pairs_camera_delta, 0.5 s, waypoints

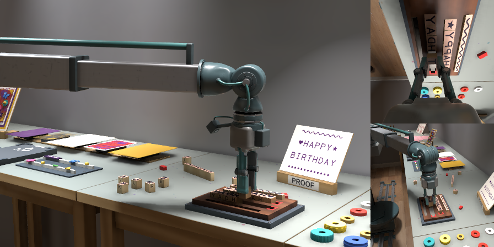R 135 134 1201, 0 99 15, 61 -12 78, 21. Base. Camera 381, 0 -99 -15

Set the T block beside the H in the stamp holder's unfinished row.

position x=-2 y=+6 z=+3 rotation rx=+0.0 ry=+0.1 rz=+0.0 grip=-10 | base forward=+0 left=+0 turn_left=+0.0
